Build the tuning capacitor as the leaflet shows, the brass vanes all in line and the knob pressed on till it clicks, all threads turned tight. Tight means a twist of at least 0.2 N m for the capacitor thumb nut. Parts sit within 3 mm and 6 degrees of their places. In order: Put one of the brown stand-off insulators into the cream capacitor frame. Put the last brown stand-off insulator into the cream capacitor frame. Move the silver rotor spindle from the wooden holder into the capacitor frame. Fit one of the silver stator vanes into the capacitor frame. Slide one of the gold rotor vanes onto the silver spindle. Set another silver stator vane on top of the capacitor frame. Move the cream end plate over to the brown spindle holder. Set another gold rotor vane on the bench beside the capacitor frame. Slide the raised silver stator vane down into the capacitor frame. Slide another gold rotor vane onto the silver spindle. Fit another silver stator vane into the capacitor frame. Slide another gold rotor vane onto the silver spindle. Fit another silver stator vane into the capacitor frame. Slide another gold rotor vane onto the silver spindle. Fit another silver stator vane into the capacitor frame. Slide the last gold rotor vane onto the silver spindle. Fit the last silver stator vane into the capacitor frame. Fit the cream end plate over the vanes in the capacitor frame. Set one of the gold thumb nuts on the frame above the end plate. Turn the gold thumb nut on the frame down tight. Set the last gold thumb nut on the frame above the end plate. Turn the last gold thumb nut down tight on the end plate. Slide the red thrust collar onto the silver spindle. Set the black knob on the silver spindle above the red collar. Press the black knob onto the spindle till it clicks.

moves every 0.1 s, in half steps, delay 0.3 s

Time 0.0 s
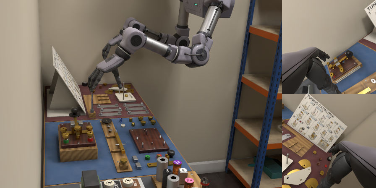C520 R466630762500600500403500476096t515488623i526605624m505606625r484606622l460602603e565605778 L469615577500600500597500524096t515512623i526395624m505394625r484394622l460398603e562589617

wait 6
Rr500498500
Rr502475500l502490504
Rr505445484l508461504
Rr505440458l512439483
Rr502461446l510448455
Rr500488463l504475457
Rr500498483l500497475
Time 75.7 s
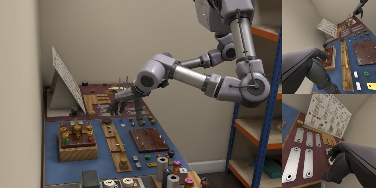C520 R510663693495600501407494536043t515518625i523576625m505576625r489540566l473538560e613594680 L494628536497600504567505426096t515512623i526395624m505394625r484394622l460398603e590588505

R502502500
hold
R500500500
hold
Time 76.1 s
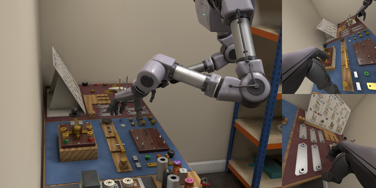C520 R514667689495600502409494542043t515518625i523576625m505576625r489540566l473538560e615594669 L494628536497600504567505426096t515512623i526395624m505394625r484394622l460398603e590588505

hold
hold
R495520488t500503500m500499500
R490540479t500506500i500496500m500496500
R490544481t500509500i499493500m500492500
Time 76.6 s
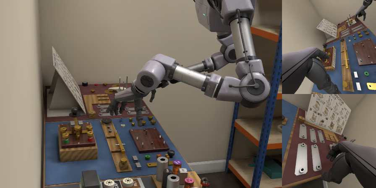C520 R514667689495600502409495542043t515518625i523576625m505576625r489540566l473538560e615594669 L494628536497600504567505426096t515512623i526395624m505394625r484394622l460398603e590587505

R497542490t500511500i499490500m500490500
R500524498t500512500i499489500m500489500
R500508500t500511500i499489500m500489500
Rt500503499i500498500m500499499
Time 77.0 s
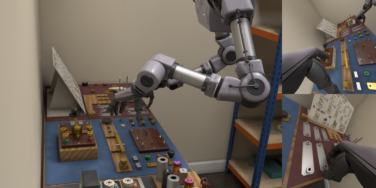C520 R513674686495600502409495542035t515523625i523573625m505572625r489540566l473538560e611596666 L494628536497600504567505426096t515512623i526395624m505394625r484394622l460398603e590588505

Rt502515496i500495499m500494498r500500499l500500499
Rt503525492i499490497m500490496r500500497l500500497
Rt504530488i499486495m500485494
Rr500500497
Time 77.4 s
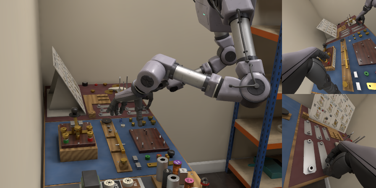C520 R513677685495600502409495542015t514530625i522561625m505560625r489540566l473538560e610596666 L494628536497600504567505426096t515512623i526395624m505394625r484394622l460398603e590587505

Rt503526488i499487495r500500497l500500498
Rl500500498
Rr500500497l500500498
R500498502t503525489i499488496r500501497l500500498
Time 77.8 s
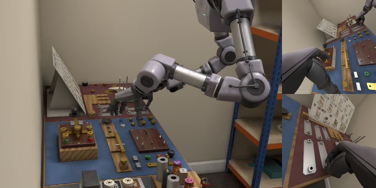C520 R512677685495600502409495542007t515537624i522559624m505558624r489540562l473538557e610597666 L494628536497600504567505426096t515512623i526395624m505394625r484394622l460398603e590588505

R498476502
R492448505500494500500t503524490r500501498l500501498
R477424512500482500500
R460412521502468500500t503521491m500489495r500501498l500501498
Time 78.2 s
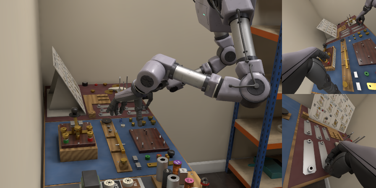C520 R512677685495600502409495542006t515538623i522560625m505558624r488541559l473538554e610596666 L494628536497600504567505426096t515512623i526395624m505394625r484394622l460398603e590588505

R444414529500456500500t503520491
R434420532500448500500t502520492i499488496m500490496r500501499l500501499
R433426534500446500500t502519492
R431426536500444500500l500501499
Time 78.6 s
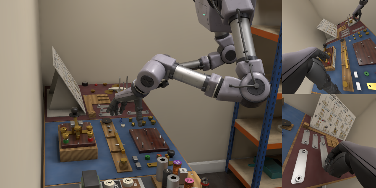C520 R506660689495600501403494525005t515538623i522560625m505558624r488542557l473539552e612596672 L494628536497600504567505426096t515512623i526395624m505394625r484394622l460398603e590587504

R435434541500442500500
R440442549500438498500t501518493i499489496
R449460558498438498500t501517493m500491496
R457476568498438500500
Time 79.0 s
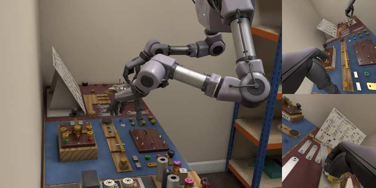C520 R491644696494600500402494484005t516538623i522560625m505557625r488542556l472540551e601593702 L494628536497600504567505426096t515512623i526395624m505394625r484394622l460398603e590587504

R468494579498440500500
R477510584500442500500
R479518588500440500500
R485522582498442500500
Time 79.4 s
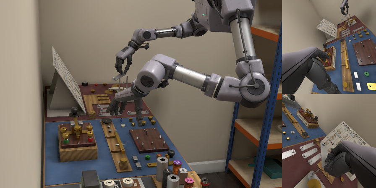C520 R482636707496600498417495445006t516538623i522560625m505557625r488543556l472540551e582574733 L494628536496600504567505426096t515512623i526395624m505394625r484394622l460398603e590587504

R491528555498458500500
R496532528498476500500
R499526510500488500500
R499514506
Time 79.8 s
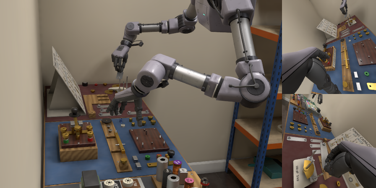C520 R478639726497600496448495415006t516538623i522560625m505557625r488543556l472540551e565572736 L494628536496600504567505426096t515512623i526395624m505394625r484394622l460398603e590587505

R500506504502498498500
hold
hold
hold
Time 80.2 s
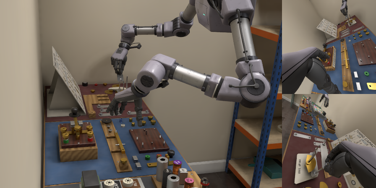C520 R477644730497600495459494409006t516538623i522560625m505557625r488543556l472540551e558576731 L494628536497600504567505426096t515512623i526395624m505394625r484394622l460398603e590588505

Rt500517493m500491495
hold
hold
R498506498507488507500
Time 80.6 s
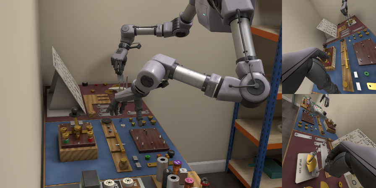C520 R477645730498600495460495409006t516538623i522560625m505557625r488543556l472540551e558576731 L494628536497600504567505426096t515512623i526395624m505394625r484394622l460398603e590587505

R498512498511476515500t501519493i499489496m500490495
R500516498507482511500
R502516500t501520492i499489496
R500512500
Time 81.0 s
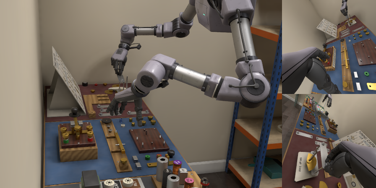C520 R477646730494600498466496406006t515537623i522560625m505557624r488543556l472540551e558577731 L494628536497600504567505426096t515512623i526395624m505394625r484394622l460398603e590587505

hold
hold
hold
R500506498506498501500i499491497m500492496
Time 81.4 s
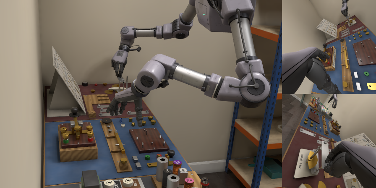C520 R477648730491600499471497404006t515536624i521558624m505556624r488543556l472540551e557578729 L494628536497600504567505426096t515512623i526395624m505394625r484394622l460398603e590588505

R500510498510496503500
R500512498506502503500
R500514500502506502500
R500518500
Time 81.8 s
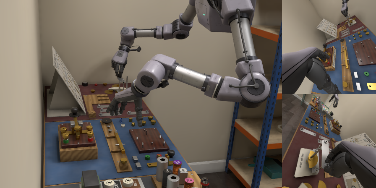C520 R477649730491600502472499404006t514536624i521559625m505556624r488543556l472540551e558578729 L494628536497600504567505426096t515512623i526395624m505394625r484394622l460398603e590587505

R500520500500498500500t503521491
R500520500
Rt504523490i499491497m500492496
Rt503525489
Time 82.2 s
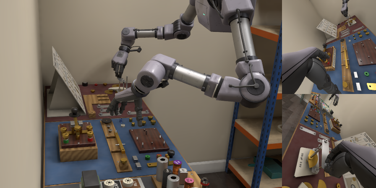C520 R476649730490599503470499405006t514536624i521558624m505556624r488543556l472540551e559579729 L494628536497600504567505426096t515512623i526395624m505394625r484394622l460398603e590587505

Rt504526489i499490497m500491496
Rt503527488m500491495
hold
R502510500502500500500
R502500500500500498500
R500492500498500498500
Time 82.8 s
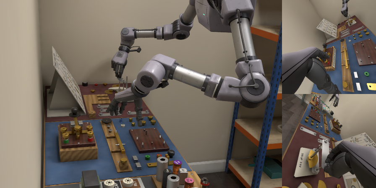C520 R476649730490599502471499404005t515536624i521558623m505555624r488543556l472540551e558579728 L494629536497600504567505426096t515512623i526395624m505394625r484394622l460398603e590588505

R500484500496500498500t504523490i499488495
R500480500496500498500
R500476500496500500500t503516493i499490496m500494497
Rt502511495i499494498
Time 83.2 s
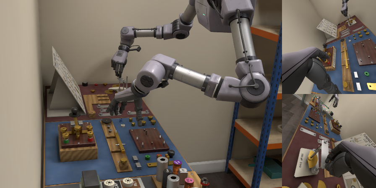C520 R476648730491600501471498404000t514543621i522559625m505554623r488543556l472540551e558578729 L494628536497600504567505426096t515512623i526395624m505394625r484394622l460398603e590588505

Rt502511496m500496499
Rt500490504i500503502m500505503r500498510l501498509
Rt500493503i500504501m500504502
Rt500491503i500501501m500504502l500499507
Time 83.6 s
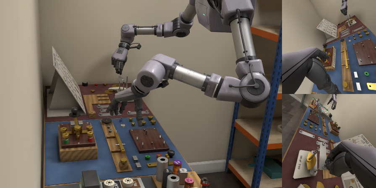C520 R477645730491600499471496404000t515547620i521555623m505552622r488543556l472540551e558576731 L494628536497600504567505426096t515512623i526395624m505394625r484394622l460398603e590587504

Ri500500501m500502501r500500503l500500502
hold
hold
hold
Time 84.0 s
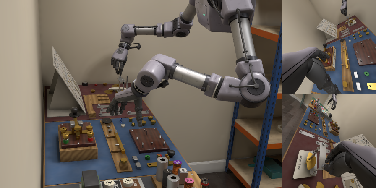C520 R477645730491600498471496404003t515539624i521558625m505556625r489540566l473538559e558576731 L494628536497600504567505426096t515512623i526395624m505394625r484394622l460398603e590587505

Rt500496500i500504500m500504500
Rt500492500i501507500m500508500
Rt500490500i501510500m500510500
Rt500489500i501511500m500511500
Rt500488500i501511500m500511500
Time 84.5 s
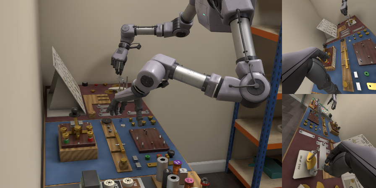C520 R477645730491600498471496404008t515535624i521559625m505558625r489540566l473538559e558576731 L494628536497600504567505426096t515512623i526395624m505394625r484394622l460398603e590587505

Rt500490500i501509500m500510500
hold
Ri500503500
hold
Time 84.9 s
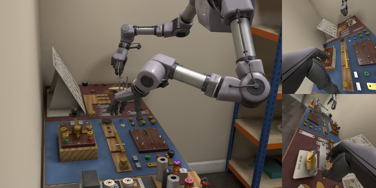C520 R477645730491600498471496404035t515522624i523572625m505572625r489540566l473538559e558576731 L494628536497600504567505426096t515512623i526395624m505394625r484394622l460398603e590587505

R500498500
hold
R500500500
hold
hold
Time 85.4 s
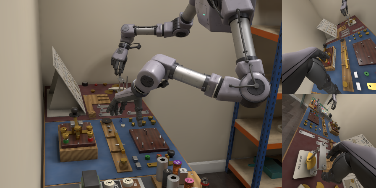C520 R477644730491600498471496404044t515518624i523576625m505577625r489540566l473538559e558576731 L494628536497600504567505426096t515512623i526395624m505394625r484394622l460398603e590587505

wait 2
Rt500504500i500496500m500497500
R500498500t500505500i499493500m500494500
Rt500505500i499495500m500490500
Rt500504500i499494500m500496500
Rt500503500i500495500m500496500
Rt500503500m500498500
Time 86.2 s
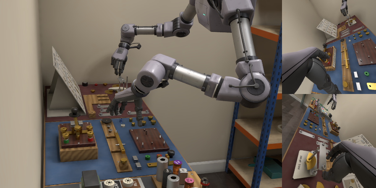C520 R476644730491600498471496404036t515521624i523572626m505573625r489540566l473538559e558576731 L494628536497600504567505426096t515512623i526395624m505394625r484394622l460398603e590587505

Rt500503500m500497500
Rt500499500m500501500
R500500500500504500500t500502500i500498500m500499500
R500498500500522500500t500494501i501506501m500507501
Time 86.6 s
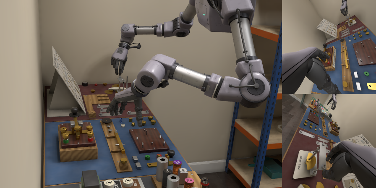C520 R477644730491600498471496404027t515525624i522566626m505567625r489540566l473538559e558576731 L494628536497600504567505426096t515512623i526395624m505394625r484394622l460398603e590587505

R500494498500542500500t500482501i502521501m500520501
R502494498502554500500t500473500i503530500m500529500
R502494496502558500500t500477499i502525499m500524499
R501492494502560502500t500486499m500513499
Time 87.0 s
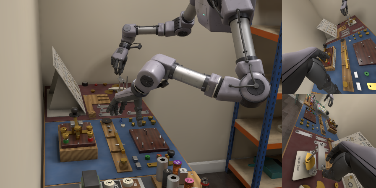C520 R476644730491600499464496407027t515525624i522566626m505568625r489540566l473538559e561575732 L494628536497600504567505426096t515512623i526395624m505394625r484394622l460398603e590587505

R501492494502560502500
R501492494502562502500
R498492494502562500500
R498492494502560500500
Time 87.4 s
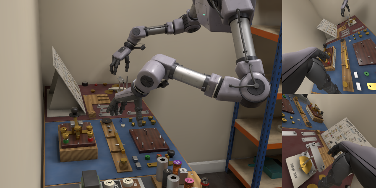C520 R477642729493600505424498434085t515497624i525597626m505597625r489540566l473538559e572570737 L494628536497600504567505426096t515512623i526395624m505394625r484394622l460398603e590587505

R498492496502562500500
R500494498502562500500
R500494498504562500500
R500494498504556498500
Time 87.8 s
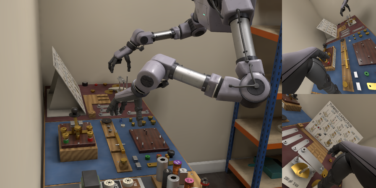C520 R477640728496600509403499475086t515496624i525597626m505597625r489540566l473538559e580574733 L494628536497600504567505426096t515512623i526395624m505394625r484394622l460398603e590587505

R500494498502548498500
R498496498500528498500
hold
R500502502
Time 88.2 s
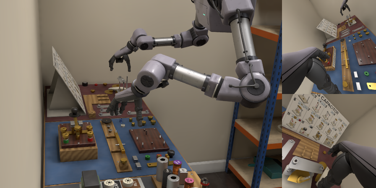C520 R477639728501599511402499518086t515496624i525597626m505597625r489540566l473538559e582585722 L494628536497600504567505426096t515512623i526395624m505394625r484394622l460398603e590588505

R502502502502500500500
hold
hold
B501500499
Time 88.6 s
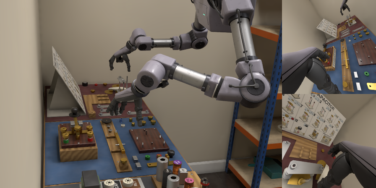C520 R477638728503599511403500526086t515496624i525597626m505597625r489540566l473538559e581588718 L494628536497600504567505426096t515512623i526395624m505394625r484394622l460398603e590588505

B510499489
B525496472
B539494455
B547492446
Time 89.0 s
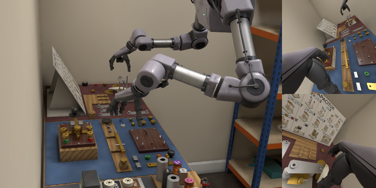C520 R477638728503599511404500526086t515496624i525597626m505597625r489540566l473538559e581589718 L494628536497600504567505426096t515512623i526395624m505394625r484394622l460398603e589587505

B547492447
B540493454
B525496470
B509499489
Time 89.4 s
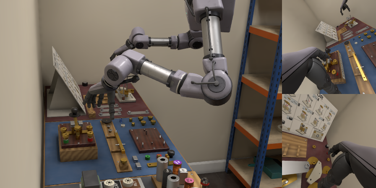C520 R476638744504599511408500540086t515496624i525597626m505597625r489540566l473538559e579589719 L466628552497600504555505417096t515512623i526395624m505394625r484394622l460398603e562588507

R508504495
hold
hold
hold
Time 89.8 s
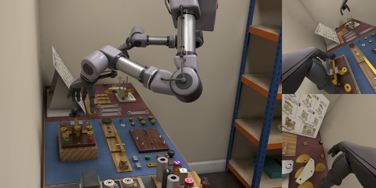C520 R477638753505599510411500546086t515496624i525597626m505597625r489540566l473538559e577589721 L452628563498600504549505413096t515512623i526395624m505394625r484394622l460398603e539588511

hold
R500512498500520500500
R498526498500542498500
R496534496500554498500
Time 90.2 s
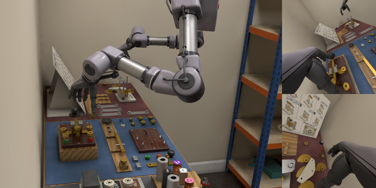C520 R477638753505599510411500546086t515496624i525597626m505597625r489540566l473538559e577589721 L453628562497600504549505413096t515512623i526395624m505394625r484394622l460398603e540587511

R496538498500560498500
R498538500502562496500
R498538498502564496500
R498538498500562496500
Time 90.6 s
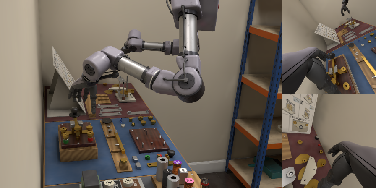C520 R477644752509599508430501571086t515496624i525597626m505597625r489540566l473538559e571596711 L453628562497600504549505413096t515512623i526395624m505394625r484394622l460398603e540588511

R500540500500562498500
R500538500500562498500
R500538498498562496500
R498536500498560498500
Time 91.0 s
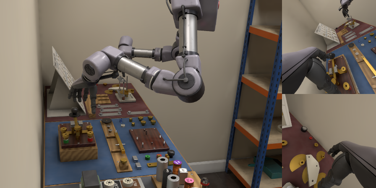C520 R477653752514599501471503596086t515496624i525597626m505597625r489540566l473538559e556602699 L453628562497600504549505413096t515512623i526395624m505394625r484394622l460398603e540588511

R500536500500562498500
R502532500500556498500
R500528500498544498500
R500516500498524498500
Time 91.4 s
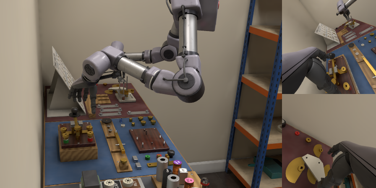C520 R477661752514599493517504598086t515496624i525597626m505597625r489540566l473538559e542602696 L453628562497600504549505413096t515512623i526395624m505394625r484394622l460398603e540588511

R500504500500508500500
hold
hold
hold
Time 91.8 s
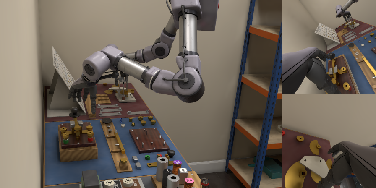C520 R477666751512599489544505590086t515496624i525597626m505597625r489540566l473538559e531599696 L453628562497600504549505413096t515512623i526395624m505394625r484394622l460398603e540588511

R491520507502500500500t500502500i500499500m500498500
R481542514504500500500t500505500i500496500m500495500
R483548511504500500500t500508500i499492500m500491500
R492544505t500510500i499490500m500490500
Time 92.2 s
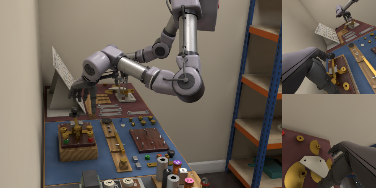C520 R477666752512599489544504590086t515496624i525597626m505597625r489540566l473538559e531599696 L453628562497600504549505413096t515512623i526395624m505394625r484394622l460398603e540587511

R500528500502500502500t500511500i499489500m500489500
Rt500511500i499489500m500489500
R500500500t500511500i499490500m500490500
Rt500506500i500498500m500497500r500500499
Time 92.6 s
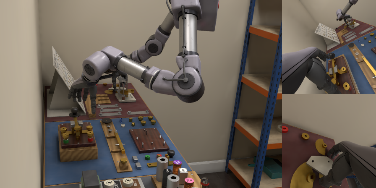C520 R474676754513599491544502590067t515505624i524588626m505588625r489540566l473538559e522595696 L453628562497600504549505413096t515512623i526395624m505394625r484394622l460398603e540587511

Rt501515498i500495499m500494498r500500497l500500498
Rt502526495i499490498m500489497
Rt502527494i499488498m500487496r500500497l500500497
Rt502529494i499484498m500483496r500500497
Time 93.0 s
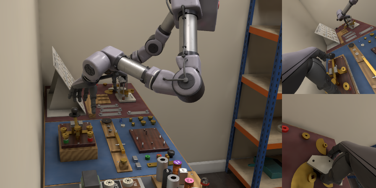C520 R474676754512599492544502590053t515512625i524580626m505580626r489540566l473538559e522595696 L453628562497600504549505413096t515512623i526395624m505394625r484394622l460398603e540588511

Rl500500498
Rr500500497l500500498
Rt502529493r500500497l500500498
hold
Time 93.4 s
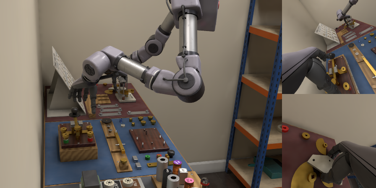C520 R474676754512599492544502590050t515515624i523580625m505580625r489540562l473538556e522595696 L453628562497600504549505413096t515512623i526395624m505394625r484394622l460398603e540587511

Rm500485497r500501497l500501498
hold
Rt502528494i499486498l500501498
R500498500t502527494m500485496r500501499
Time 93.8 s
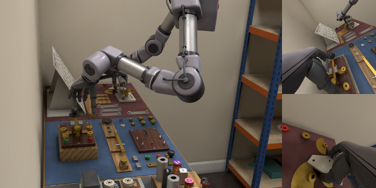C520 R474676754512599492544502590050t515514624i523579625m505579625r488540559l473538554e522595696 L453628562497600504549505413096t515512623i526395624m505394625r484394622l460398603e540587511

Rt502526495i499487498l500501499
Rt502525495m500486496r500501499l500501499
Rt502524495
Ri499488498l500501499
